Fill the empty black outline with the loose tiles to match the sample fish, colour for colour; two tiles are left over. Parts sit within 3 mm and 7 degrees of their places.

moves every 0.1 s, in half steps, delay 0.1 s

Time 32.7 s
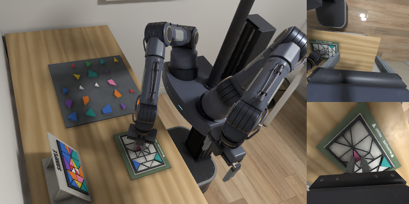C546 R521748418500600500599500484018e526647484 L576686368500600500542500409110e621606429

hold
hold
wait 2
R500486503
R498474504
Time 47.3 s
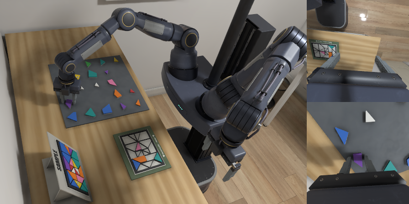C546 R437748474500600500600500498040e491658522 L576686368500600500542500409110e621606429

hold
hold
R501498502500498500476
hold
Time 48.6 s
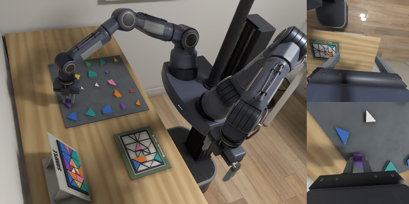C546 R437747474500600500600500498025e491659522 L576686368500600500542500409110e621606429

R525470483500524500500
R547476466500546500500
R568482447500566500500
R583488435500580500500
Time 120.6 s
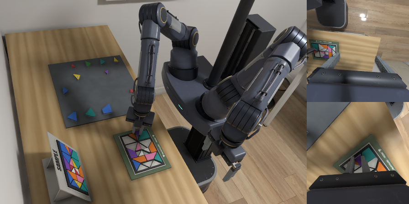C546 R518745437500600500598500482019e519636498 L576686368500600500542500409110e621606429

R501500502500500500500
hold
R500500503
R501504504
R501508504
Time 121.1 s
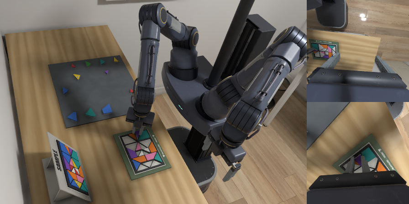C546 R518746437500600500598500482019e519636497 L576686368500600500542500409110e621606429

R501506502
R501504502
R501502502
hold
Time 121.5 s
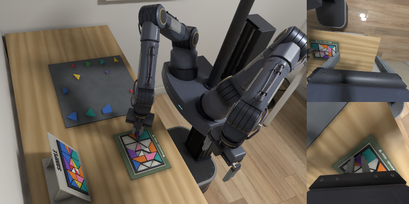C546 R518747437500600500598500482019e519637497 L576686368500600500542500409110e621606429

R500500503
hold
hold
R500500503500500500510
R500500503500500500506
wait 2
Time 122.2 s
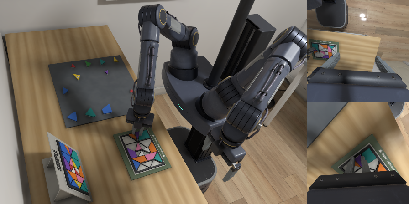C546 R518747437500600500598500482021e518637497 L576686368500600500542500409110e621606429

hold
hold
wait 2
R501488502
R500476503500498500500
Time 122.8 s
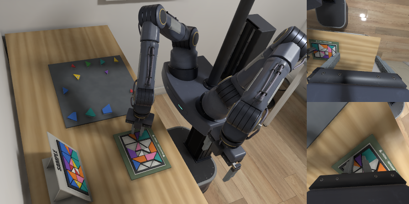C546 R518747437500600500598500482025e518637497 L576686368500600500542500409110e621606429

R492472509500494500500
R479478522500490500531
R457482539500482500500
R439486555500474500500
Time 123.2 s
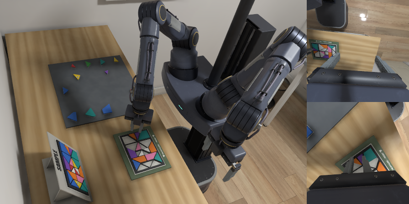C546 R516743439500600500599500486025e517635501 L576686368500600500542500409110e621606429

R427492565500468500500
R423498568500466500500
R420504570500466500500
R419510571500464500500
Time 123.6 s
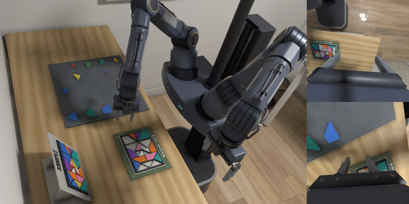C546 R501741452500600500600500509056e509634513 L576686368500600500542500409110e621606429

R430514563500468500500
R441514551500474500500e469520545
R462512535500484500500e476516531
R480508520498492501500
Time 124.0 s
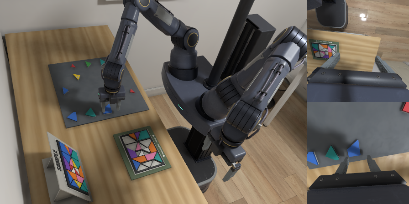C546 R485744465501600500595499532056e501637525 L576686368500600500542500409110e621606429

R493504508
hold
hold
hold
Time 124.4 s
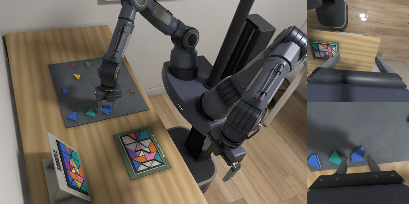C546 R482745468500600499593500536056e500638527 L576686368500600500542500409110e621606429

hold
hold
R502498499
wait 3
R501506502
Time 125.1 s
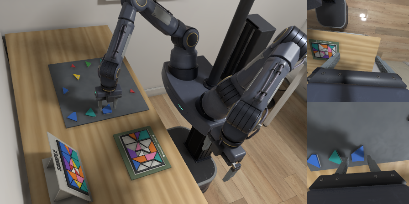C546 R482745467500600499593500536056e500638527 L576686368500600500542500409110e621606429

R500514500500502500500
R500516500
R501514502
R501510502
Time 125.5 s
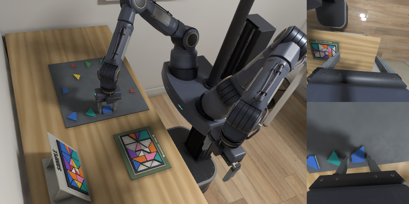C546 R482748467500600499594500535056e499639526 L576686368500600500542500409110e621606429

R501504502
hold
R502498503500500500476
hold
hold
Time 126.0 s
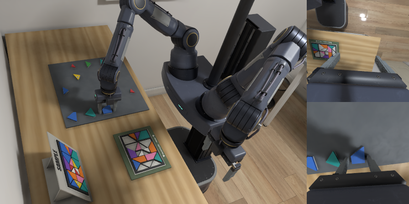C546 R482749467500600500594500535056e499640525 L576686368500600500542500409110e621606429

hold
hold
hold
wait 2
R501486502
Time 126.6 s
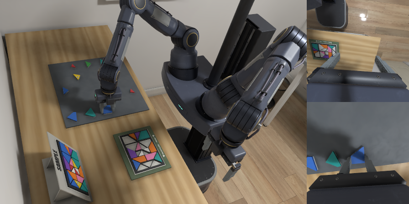C546 R482749467500600500594500535040e499640525 L576686368500600500542500409110e621606429

R500472500500502500500
R507466492500510500500
R514470482500520500500
R524476466500540500500
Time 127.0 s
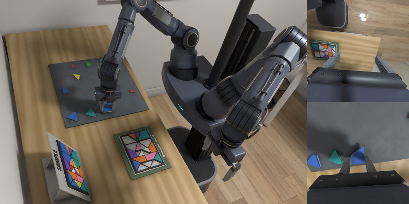C546 R483745466500600500595500532040e500638526 L576686368500600500542500409110e621606429

R534484450500560500500
R545490437500572500500
R548494432500578500500
R548500432500580500500
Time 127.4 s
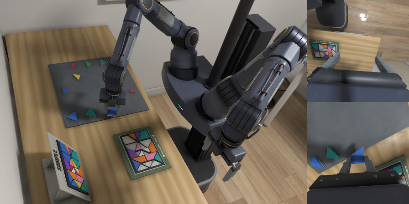C546 R489741456500600500600500491040e506635517 L576686368500600500542500409110e621606429

R547504430500580500500
R547510433500578500500
R547512433498578501500
R540514441498570501500
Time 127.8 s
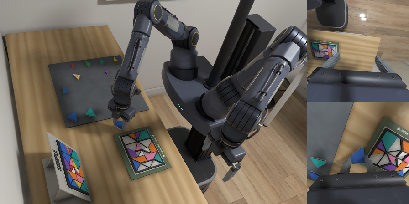C546 R500742440500600501577500436040e515636501 L576686368500600500542500409110e621606429

R534512450499558498500
R524510469499538498500
R512506486498520501500
R505502496498508501500
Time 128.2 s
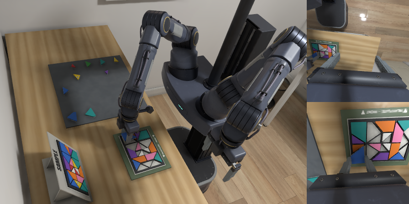C546 R507745429500600500543500410040e523640490 L576686368500600500542500409110e621606429

hold
R501498502500500500500
hold
R501500502
R500504503
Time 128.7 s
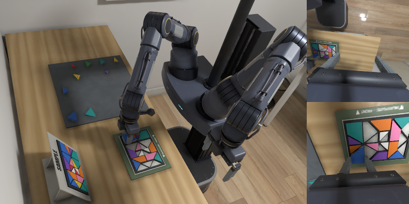C546 R507745428500600500540500408040e524640490 L576686368500600500542500409110e621606429

R500506503500502500500
R500508503
R501506502
R502506503
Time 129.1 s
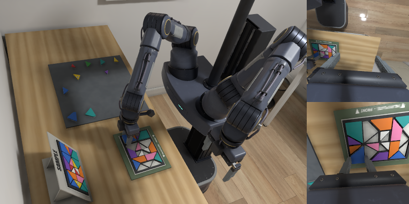C546 R507747428500600500539500408040e523641489 L576686368500600500542500409110e621606429

R502504503
R500502503
R500500503
hold
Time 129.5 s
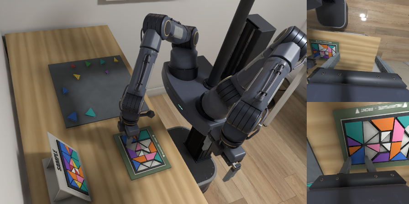C546 R507748428500600500539500408040e523642489 L576686368500600500542500409110e621606429

hold
R501498502500500500510
R501498502500500500506
hold
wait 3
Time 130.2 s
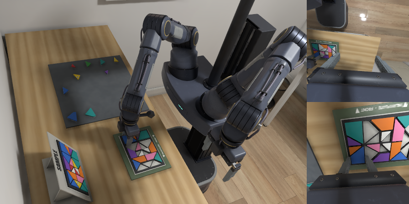C546 R507748428500600500539500408050e523642489 L576686368500600500542500409110e621606429

hold
hold
hold
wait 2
R500486503
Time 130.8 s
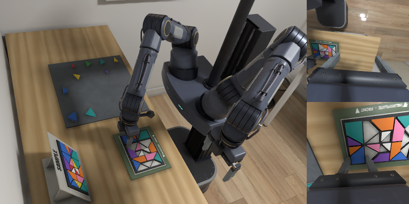C546 R507748428500600500539500408046e523642489 L576686368500600500542500409110e621606429

R498474504e496490511
R490470510500510500500e494486518
R474474523500524500507
R447478539500548500500
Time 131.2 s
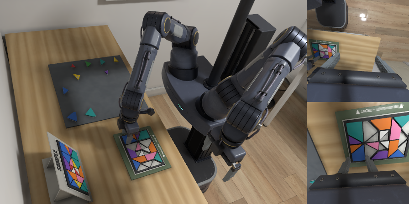C546 R506744429500600500536500407046e523640491 L576686368500600500542500409110e621606429

R423484558500568500500
R408492570500582500500
R401498575500588500500
R401504575500590500500
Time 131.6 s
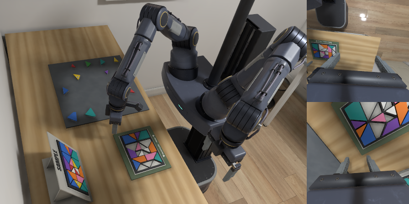C546 R491741440500600500489500401053e519636497 L576686368500600500542500409110e621606429

R401510575500588500500
R411514568500580500500
R426514555500566500500
R454510536500542503500
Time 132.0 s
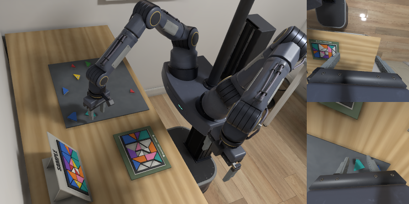C546 R470743456501600500430501428053e513638502 L576686368500600500542500409110e621606429

R478508520500522503500
R492504509
R498500504500502500500
hold
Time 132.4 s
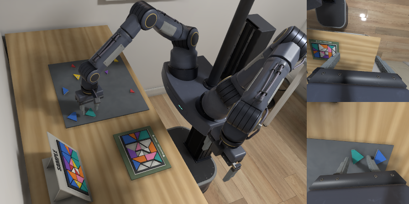C546 R463745461500600500417500445053e510640503 L576686368500600500542500409110e621606429

hold
R500506503500500500500
R498514504500502500500
R498516504
R498512504500502500500
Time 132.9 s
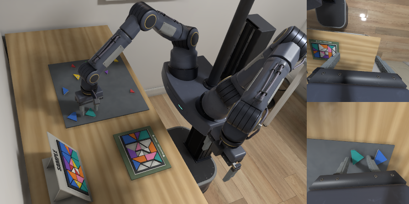C546 R462747461500600500416500446053e510641503 L576686368500600500542500409110e621606429

R500508503
hold
R501500502
R501500502500500500476
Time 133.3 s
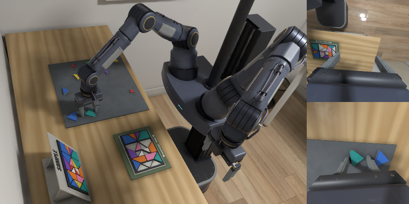C546 R462749461500600501416500446053e509643502 L576686368500600500542500409110e621606429

hold
hold
hold
hold
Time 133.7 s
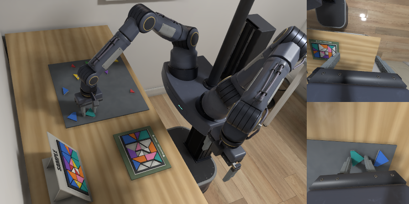C546 R462749461500600501416501446038e509643502 L576686368500600500542500409110e621606429

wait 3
R500484503
R504470502498498501500
R515468496498492501500
R529472488500484500500
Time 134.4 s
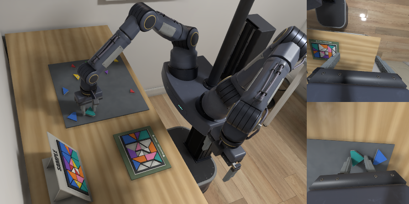C546 R462746461500600500416500446038e510641503 L576686368500600500542500409110e621606429

R553476474502468499500
R576482461500454500500
R593490453500446500500
R601494451500440500500
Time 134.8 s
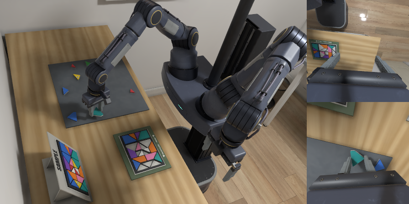C546 R473741455500600500430500428038e515636502 L576686368500600500542500409110e621606429

R599498451500440500500
R603500447499438498500e526496482
R602504448499438498500e524502479
R602506448500438500500e528504471
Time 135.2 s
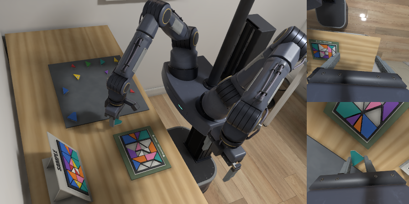C546 R495741443500600500470500405038e523633498 L576687368500600500542500409110e621606429

R601510451500440500500
R601514451500440500500
R588512456500448500500
R573510463499456498500
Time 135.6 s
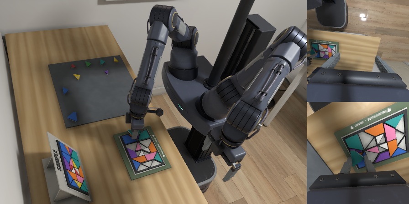C546 R517743432499600500516500401038e529634491 L576686368500600500542500409110e621606429

R548508477499470498500
R527504489499484498500
hold
hold
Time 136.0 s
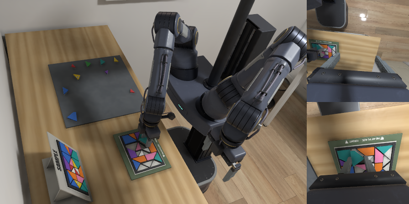C546 R528745426500600500539500408038e533637486 L576686368500600500542500409110e621606429

R501498502500500500500
hold
R501500502
R500504503
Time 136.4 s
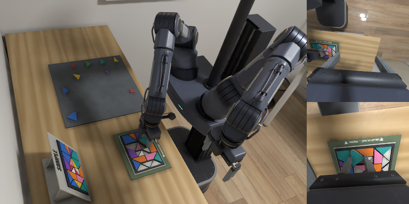C546 R529745425500600500540500408038e533637486 L576686368500600500542500409110e621606429

R500506503
R500506503
R500504503
R500504503
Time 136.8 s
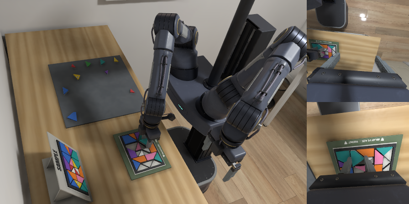C546 R528747425500600500540500408038e533638486 L576686368500600500542500409110e621606429

hold
R501500502
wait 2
R502500503498500501510
R502500503498500501507
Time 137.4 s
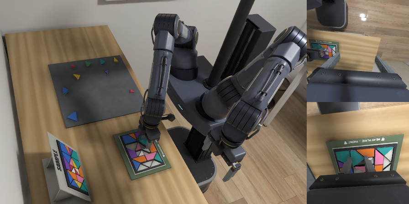C546 R528747425500600500540500408038e533638485 L576686368500600500542500409110e621606429

R501500502500500500500
hold
hold
hold
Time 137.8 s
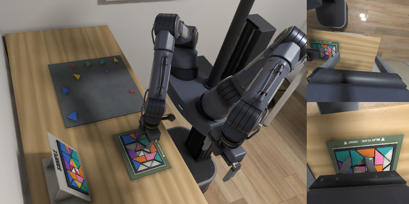C546 R528747425500600500540500408047e533638485 L576686368500600500542500409110e621606429

hold
hold
R501488504
R499476506
R496472518500504500500
